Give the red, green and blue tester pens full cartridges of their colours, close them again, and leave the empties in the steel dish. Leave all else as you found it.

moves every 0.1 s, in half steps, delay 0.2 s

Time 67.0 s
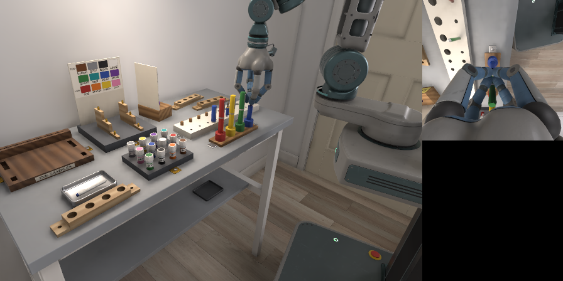C529 R535577459500600500504500400005t500488657i512500658m500512658r487500658e599481445

R501502502t500505497i492500496m500491495r508500495
Rt500511492i480500490m500480488r519500488
R500504500t500516488i473500483m500471480r525500482
R500504500t500513492i480500489m500476485r519500488
R500510500i479500487m500476484r520500487
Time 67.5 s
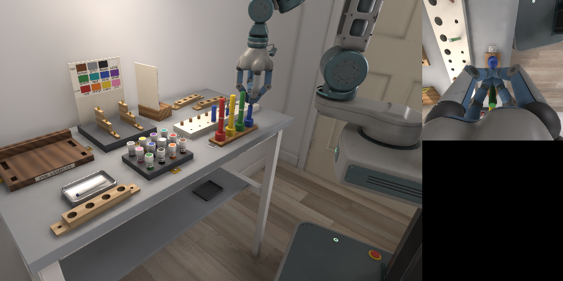C529 R535577459500600500504500400000t500491657i510500657m500510658r491500657e599481445

R500518500t500514491i476500485m500473482r522500485
R500524500t500516490i473500482m500470479r525500483
R500524500t500517489i472500481m500469478r526500482
Rr527500480
R503518501
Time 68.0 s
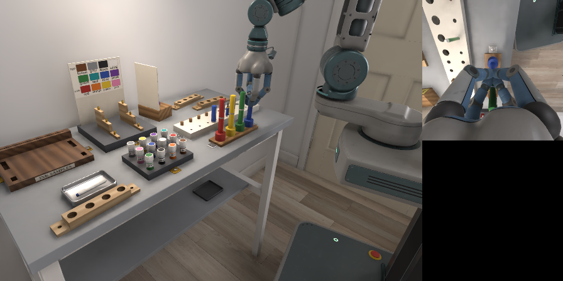C529 R535579459500600500504500400000t500492656i510500657m500509658r492500657e597480445

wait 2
Rt500509495i485500492m500484491r514500492
Rt500501500i500500499m500501500r500500501
Rt500498500i502500500m500502500r498500500
Rt500496500i504500500m500504500r496500500
Rt500489500i510500500m500511499r489500499
Rt500487500i511500500m500512499r487500499
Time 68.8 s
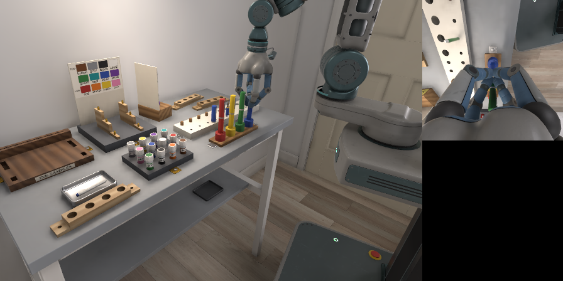C529 R535580460500600500504500400005t500489657i513500657m500513658r489500657e597481445

Rt500491501m500511499r487500500
Rt500497501i503500501m500503500r494500501
R499484498t500501501m500499500r500500501
R500460500i499500500
R497438497500512500500t500501500i499500500
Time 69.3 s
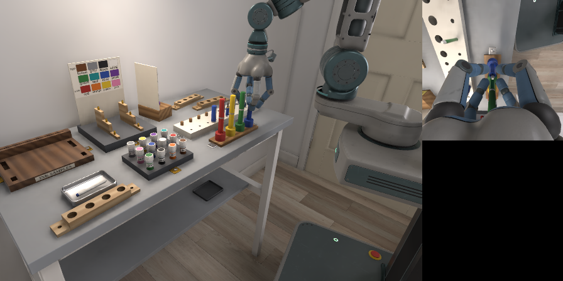C529 R535581459500600500504500400028t500477657i523500657m500524657r476500657e597481446

R493424494500534500500r501500500
R488434488500560500500
R484460483500586500500
R480480480499602498500
R480486480499604498500
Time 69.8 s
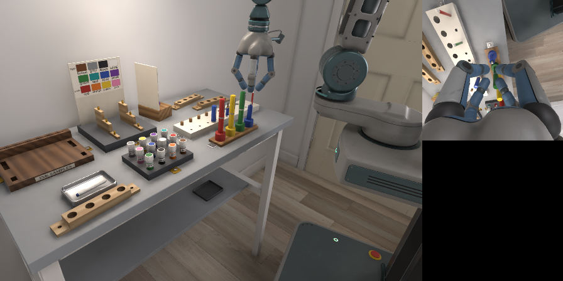C529 R534565458499600500471500404025t500479658i522500658m500522657r478500657e602481442

R480488480500604500500
R480488480500604500500
R484488483500590500500
R488490488500568500500
R492496492500544500500
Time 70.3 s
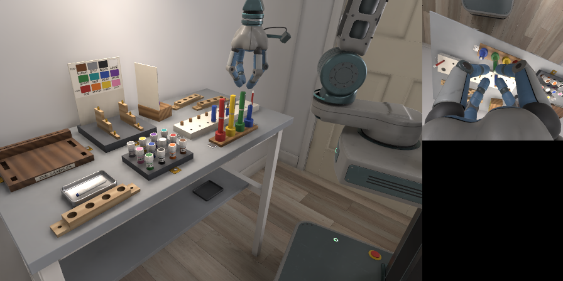C529 R528561452500600500405500470025t500479658i522500658m500522657r478500657e597481435

R497498497
R499500498500504500500
hold
hold
hold
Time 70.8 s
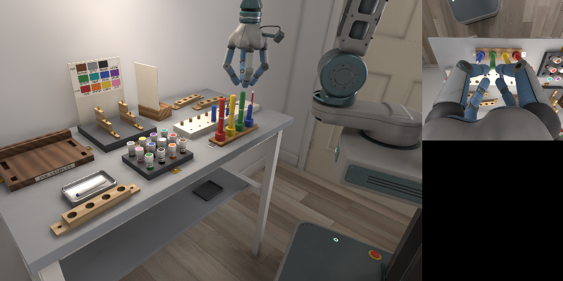C529 R527560451500600500400500497025t500479658i522500658m500522657r478500657e595481432

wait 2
R500518500
R500536500
R500542500
R500538500
R500530500
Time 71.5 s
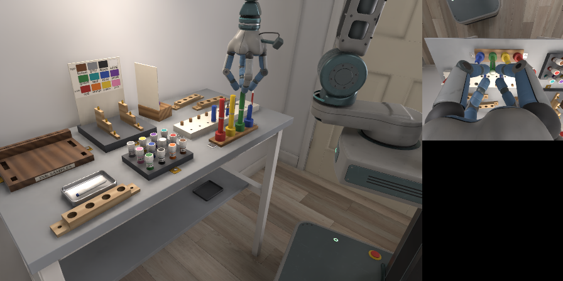C529 R527565451501600500400501496025t500479658i522500658m500522657r478500657e594481432

R500522500
R500512500
hold
hold
hold
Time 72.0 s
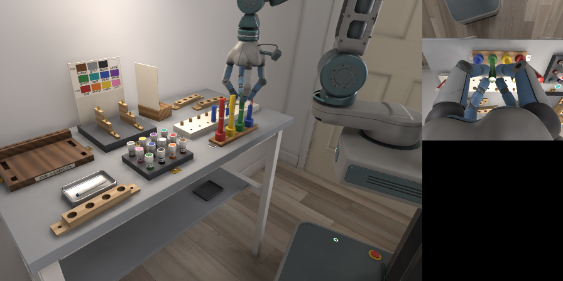C529 R527571451500600500400500496025t500479658i522500658m500522657r478500657e592481433

Rt500505500i495500500m500496500r505500500
hold
Rt500505500i495500500m500496500r505500500
Rt500505500i495500500m500496500r505500500
Rt500501500i495500500m500496500r505500500
Ri499500500m500495501r500500499
Rt500507496i491500495m500493496r509500495
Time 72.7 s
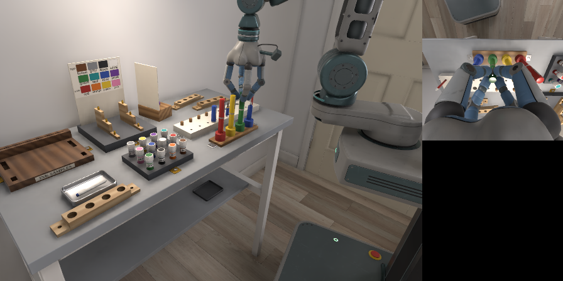C529 R527571451500600500400500496014t500484658i516500658m500517658r484500658e592481433

Rt500517491i477500486m500480487r523500486
Rt500524485i466500476m500468476r534500476
Rt500525484i465500474m500466475r536500474
R500498500500514500500i465500474
R500498500500540500500
R500494500500544500500
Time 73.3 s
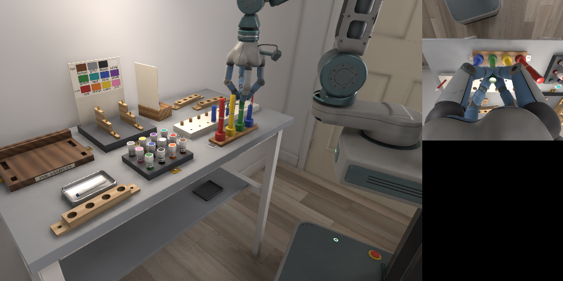C529 R527571451501600500400501500009t500486657i514500657m500515657r485500657e592481433

R500488500501524502500
R500484500
R501484502
R500486500
R500490500
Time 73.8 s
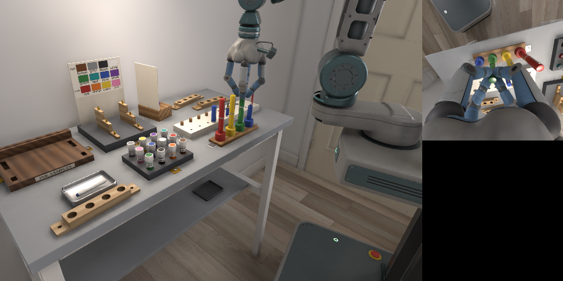C529 R527569451500600500402500520009t500486657i514500657m500515657r485500657e592481431

R500494500
hold
hold
hold
hold
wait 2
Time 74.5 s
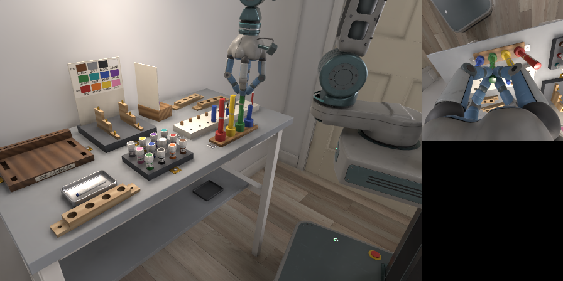C529 R527567451500600500402500520009t500486657i514500657m500515657r485500657e593481431

hold
R500478500e503502492
R498454501
R494442501500498500500
R483448501499496498500
R461480500499490498500
R437514502500484500500t500523486m500466475
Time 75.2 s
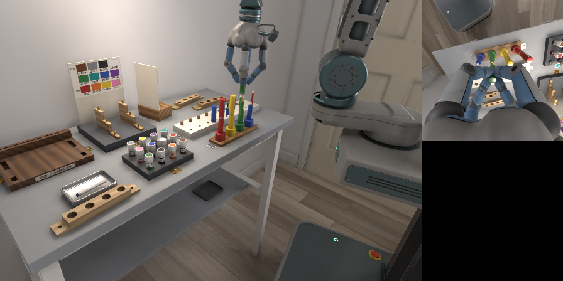C529 R526557451500600500402500519009t500486657i514500657m500515657r485500657e594481430

R420536503500480500500
R412544504500478500500
R416554502501480502500
R430564500499482503500
R459574501499488503500
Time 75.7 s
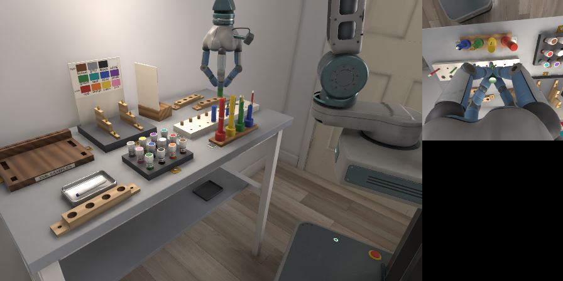C529 R507563451501600500400501503009t500486657i514500657m500515657r485500657e577482434

R483580501
R496568502
R500552500
R500536500
R502524499
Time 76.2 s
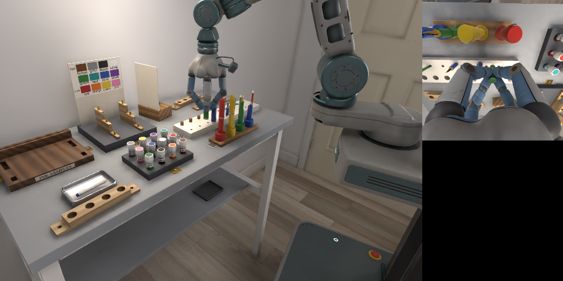C529 R499582451501600500400501496009t500486657i514500657m500515657r485500657e563486437

R502512499
hold
hold
hold
Ri465499473m499466474r535499475
hold
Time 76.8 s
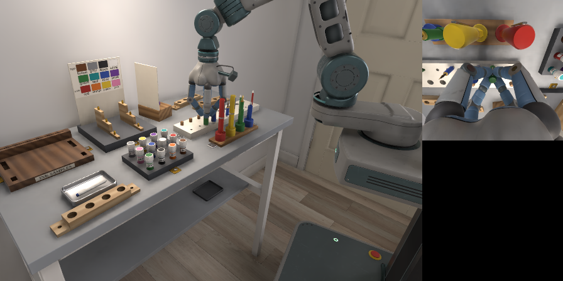C529 R499586451500600500400500496009t500486657i514500657m500515657r485500657e561487437

hold
Rt500512494i481499489m500481489r519499489
Rt500501500i500500501m500500501r501500500
Rt500498500i502500500m500502500r498500500
Rt500496500i504500500m500504500r496500500
Rt500496499i504500499m500504499r496500499
hold
Rt500497500i503500500r498500500
hold
R499486503m500501501
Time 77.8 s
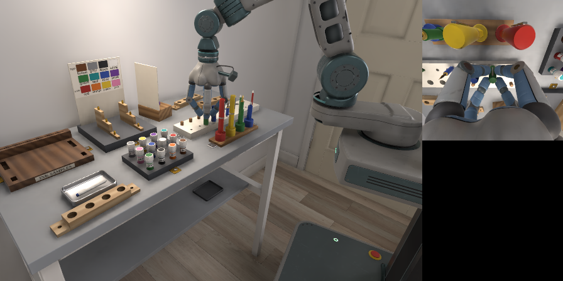C529 R499587451500600500400500496021t500480657i520500657m500520657r480500657e561487437

R501460502i501500500r499500501
R503432501500504500500
R504410498500512500500
R513420499498538501500
R524454500495574502500
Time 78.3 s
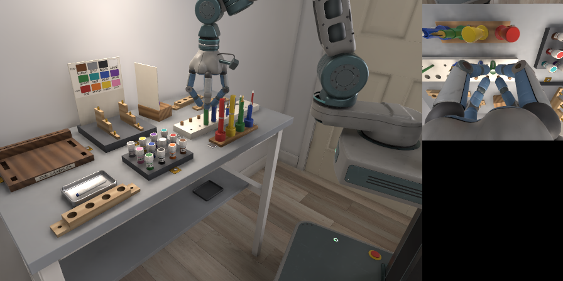C529 R500576451500600500400500499023t500479657i521500657m500521658r479500658e565485437

R533480501491596504500
R535490500488604503500
R535490500487604501500
R536492502487604499500
R536492502486604498500
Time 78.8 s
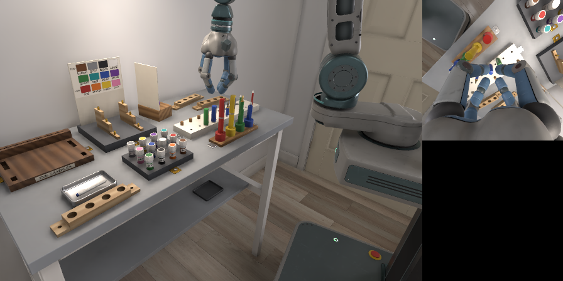C529 R507566451495600495427500569024t500479657i521500657m500521658r479500658e575482433

R535492500485604496500
R535494500482604495500
R535492500482604495500
R536492502482602493500
R535492500479602492500
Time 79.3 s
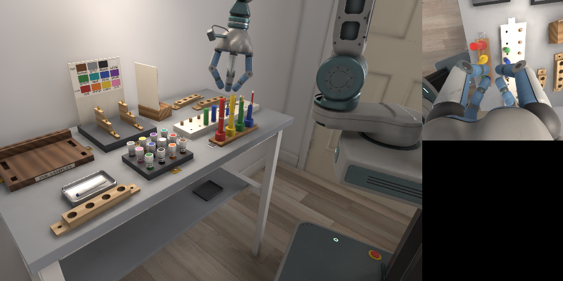C529 R516564451489599488516513598024t500479657i521500657m500521658r479500658e584481428

R533492501478602490500
R533492501477600488500
R529510500481582491500
R520540500486556493500
R509556500493530494500
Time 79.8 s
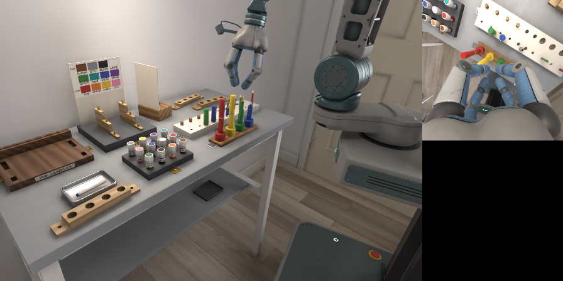C529 R525562451483597482589523540024t500479657i521500657m500521658r479500658e590481423

R503552501
R503540501500502500500
R502532499
R500522500
hold
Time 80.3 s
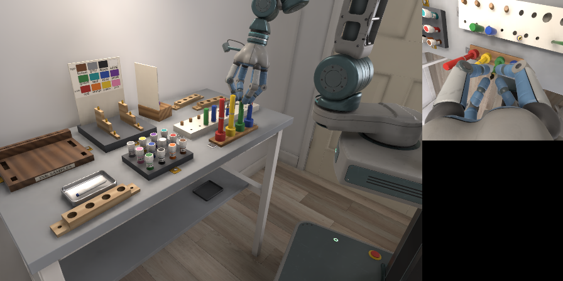C529 R527574451482596481595522521024t500479657i521500657m500521658r479500658e588481423

hold
hold
R500500500500498500500t500504501i495500500m500495500r506500500
R500500500500496500500
R500500500501494502500t500505500i495500500m500494500r506500500
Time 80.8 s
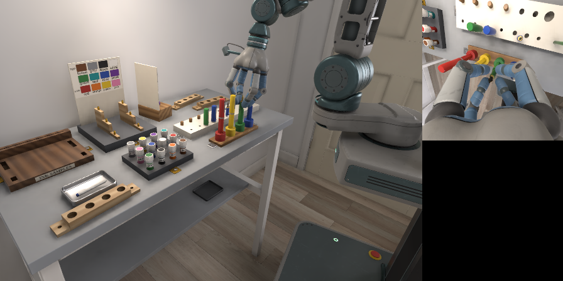C529 R527576451482597481595522522022t500480657i520500657m500521658r480500658e588481424

R500500500501494502500t500506500i495500500m500494500r506500500
R500500500503494501500t500506500i495500500m500494500r506500500
R500500500503492501500t500503500i495500500m500499500r506500500
R500500500504478505500t500504497i494500497m500493496r507500496
R500500500508458508500t500510493i485500491m500484490r515500490
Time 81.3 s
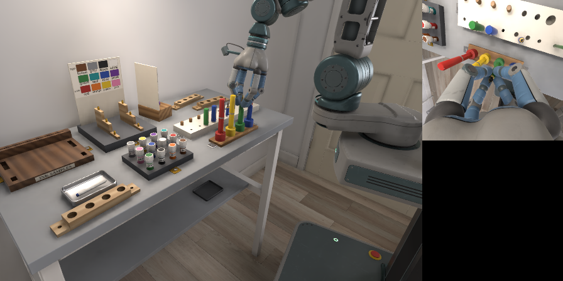C529 R527576451482597481594522527010t500486659i515500658m500515659r486500659e588481424

R500500500512432512500t500515490i477500485m500476485r523500484
R500500500516410517500t500516491i477500485m500476485r524500484
R500498500518400521500t500513492i480500487m500479487r521500487
R500498500518398521500t500515492i478500486m500477486r523500486
R498498501518398521500
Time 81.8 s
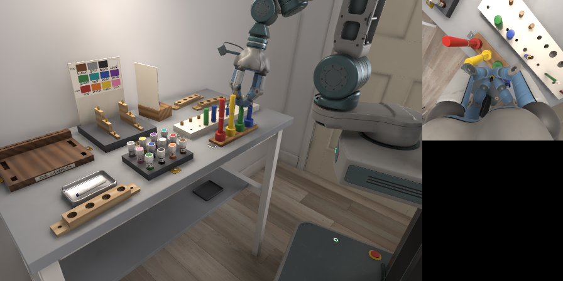C529 R527577451483597481560525576007t500487657i513500657m500513657r488500657e589481426

R498498501518396521500
R500498500518396521500
R500498500518398521500
R498498501518398521500
R498498501518398521500t500514492i476500485
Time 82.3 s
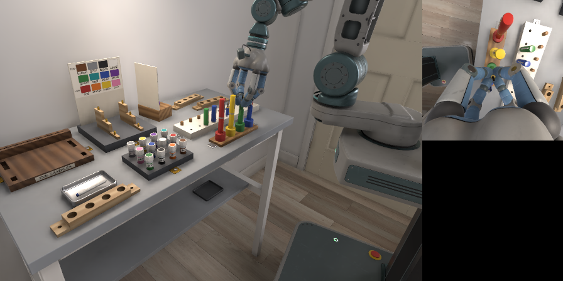C529 R527576451483597481466512593006t500488657i514500657m500513657r489500657e592481430

R498498501518398521500
R499498498519396522500e510500513
R499498498519396522500
R499498498518398521500
R499498498518398521500
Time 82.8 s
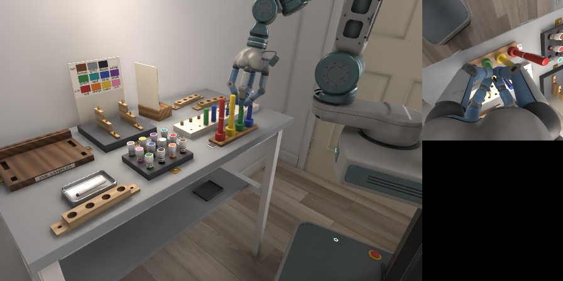C529 R527576451483597482402485515006t500489656i513500657m500513658r489500657e596481435

R499498498518398521500t500512493i476500484m500475484
R499498498518398521500
R499498498518396521500
R499498498518396521500
R499498498518398521500
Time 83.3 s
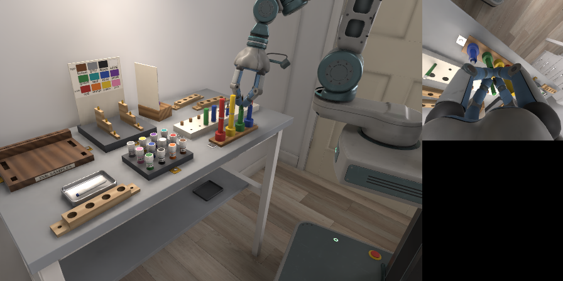C529 R527576451482597482430475434006t500489656i513500657m500514658r488500657e598481440

R499498498518398521500t500512494i478501485r524501484
R500498500518398521500
R500498500518398521500
R502498499517404519500i478501486r524501484
R502498499510440513500
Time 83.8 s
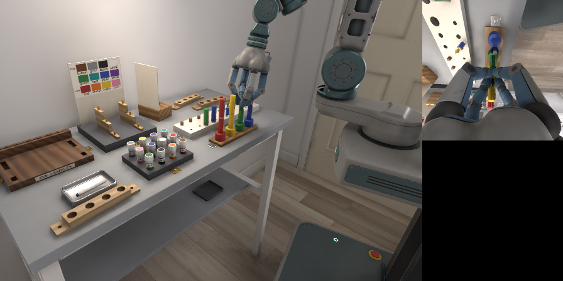C529 R527576451482597481520485403006t500488656i512500656m500513658r488500658e600481446

Ri478501487r525501484
R500498500501498502500t500510495i482501489m500479487r521501486
R500498500500500500500t500508497i485501492m500483490r518501489
Ri485501492r518501489
Rt500506497i489501494m500487493r514501492
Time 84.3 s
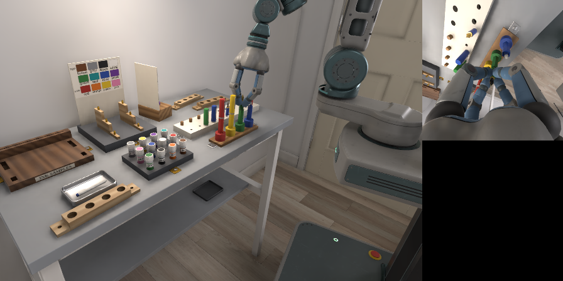C529 R527576451482597481555494416006t500488656i512500656m500513657r487500658e600481448

R500500500500504500500t500502499i496500498m500495498r505500498
R500498500497508499500t500499500i501500500m500501500r499500500
R500494500494526496500t500497500i503500500m500503500r497500500
R500490500491548491500t500496499i504500499m500504499r496500499
R502490499487574486500
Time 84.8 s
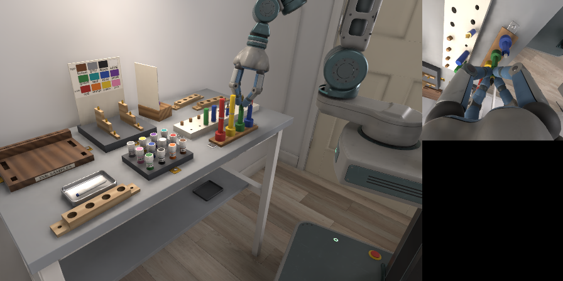C529 R527576451482597481550492414010t500486657i515500657m500515658r485500659e600481448

R500492500483594481500t500498500i501500500r496500500e496502476
R500496500480604480500t500498501i501500501r498500500e492502473
R499498498480606480500m500501500
R500500500479606478500i501500501
R500500500479604478500
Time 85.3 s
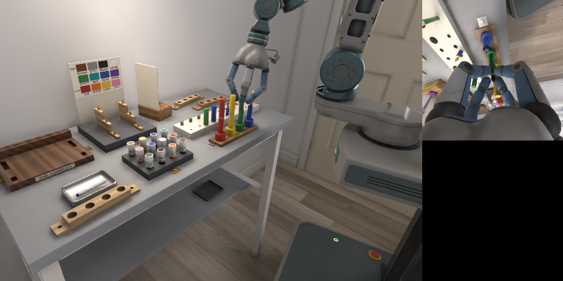C529 R527574451482597482471477407017t500482657i518500656m500518657r481500658e600481443

R500500500480604480500
R500500500480606480500
R500500500479606478500
R500500500479606478500
R500500500482606479500
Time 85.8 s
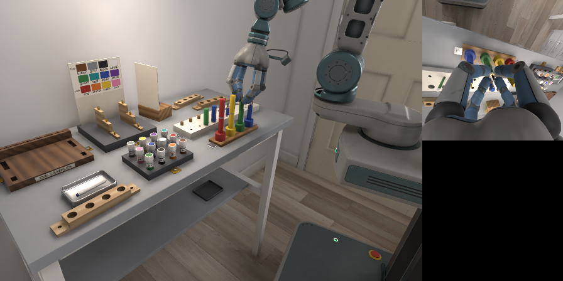C529 R527574451482597481403480489018t500482657i519500657m500519657r481500658e597481437

R500500500482604479500
R500500500480604480500
R500500500480606480500
R500500500479606478500
R500500500479606478500
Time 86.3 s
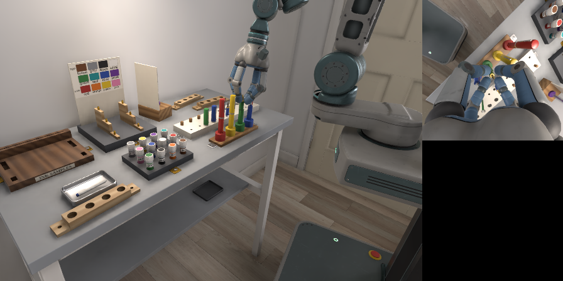C529 R527574451482597481430501572018t500482657i519500657m500519657r481500658e595481432

R501500502480606480500
R500500500482606479500
R500500500482604479500
R500500500480604480500
R500498500480606480500
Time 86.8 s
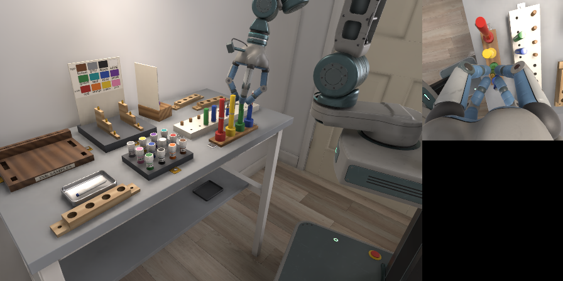C529 R527574451483597481524523594018t500482657i519500657m500519657r481500658e591481427

R500500500480606480500
R500510500482606479500
R500516500482598479500
R500510500488562488500
hold
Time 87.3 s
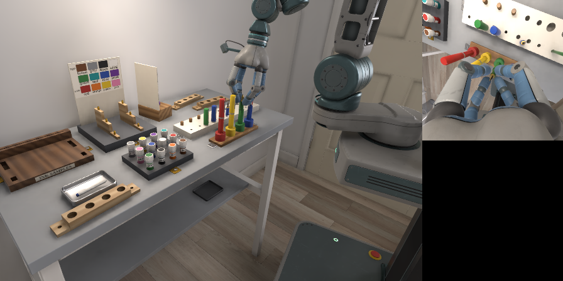C529 R527575451482597481594522526018t500482657i519500657m500519657r481500658e588481424

R500500500
hold
Rt500505500i496500500m500496500r505500500
R500500500500498500500
R500500500500496500500t500505500i495500500m500496500r506500500
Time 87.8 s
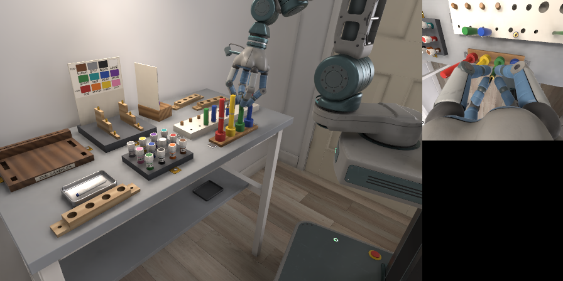C529 R527576451482597481598520508018t500482657i519500657m500519657r481500658e587481423

R500500500501494502500t500505500i495500500m500496500r506500500
R500500500503490503500t500499500i495500500m500501500r501500500
R502500499507470506500t500503498i496500498m500495498r506500497
R500500500509446509500t500508495i489500493m500488493r513500492
R500500500513422514500t500512494i484500490m500483491r518500490
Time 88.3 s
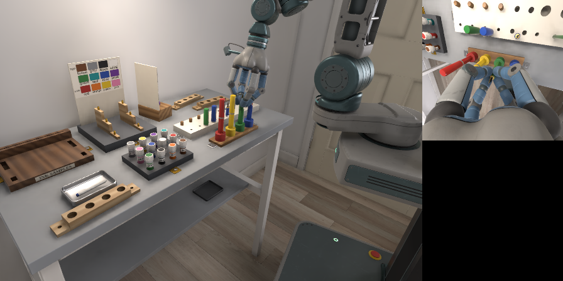C529 R527576451482597481597521516011t500486658i514500658m500516658r486500659e587481423

R501500502517406519500t500512493i483500489m500483490r518500489
R500498500521398522500t500511494m500484491
R500498500521396522500
R500498500518394521500i483500490r517500490
R500498500518394521500
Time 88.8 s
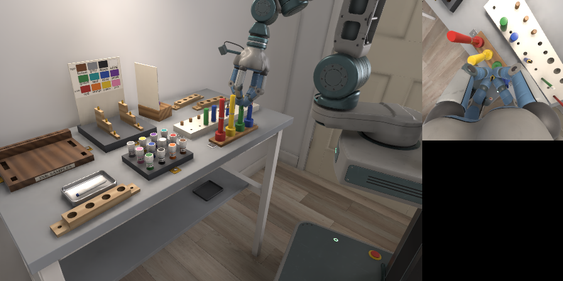C529 R527576451482597482542524588007t500488657i513500657m500513656r488500657e590481426

R498498501518396521500
R498498501518396521500
R498498501519396522500
R500498500519396522500
R500498500520396520500
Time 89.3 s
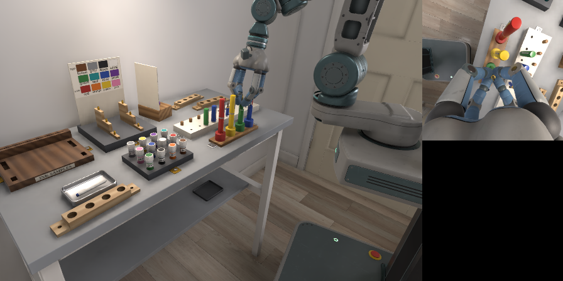C529 R527576451483597481446507584006t500488657i514500657m500513656r488500657e593481431

R498498501520394520500
R498498501519394522500
R500498500519396522500
R499498498518396521500
R499498498518396521500t500509495i482500489m501483490r516500491
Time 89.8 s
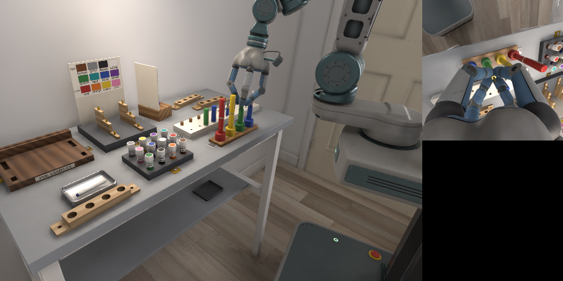C529 R527576451482597482402484510007t500489656i514500657m500514657r488500657e596481436

R499498498518396521500
R499498498518396521500
R499500498518394521500
R500500500519394522500
R500498500519396522500
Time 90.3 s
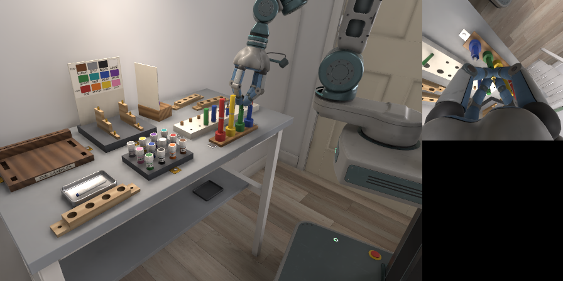C529 R527576451483597481443475422007t500489656i513500656m500514657r488500657e598481442

R499498498520396520500
R499500498520396520500
R502500499517402519500t500509496i484500491m501482490r518500490
R502498499510440513500
R500500500502480505500
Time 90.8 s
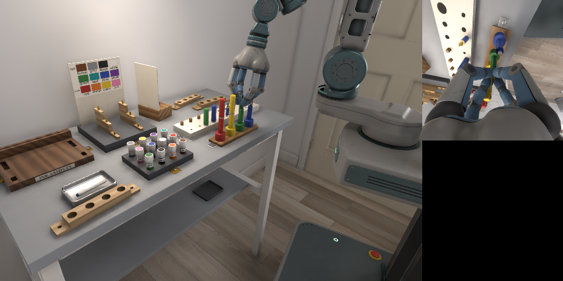C529 R527576451483597482538489408006t500489656i512500656m500514657r487500658e600481447

Rt500508497i487501493m501486492r516501491
Rt500506498i490501495m500488494r514501493
Rt500504498i492500496m500491495r510500494
R499500498500502500500t500502499i497500499m500497499r504500499
R499500498499508498500t500499500i501500500m500501500r499500500
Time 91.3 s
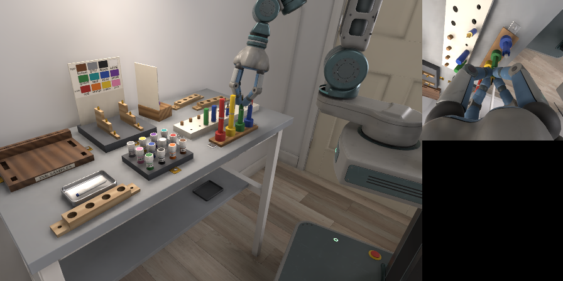C529 R527576451482597481554494416007t500488657i513500656m500514657r487500658e601481449

R500494500496526495500t500497500i503500500m500503500r497500500e499500487
R500490500490546491500t500496499i504500499m500504499r496500499
R502490499485574487500
R501492502483596481500m500501500
R500496500480604480500t500498501i500500501r498500500
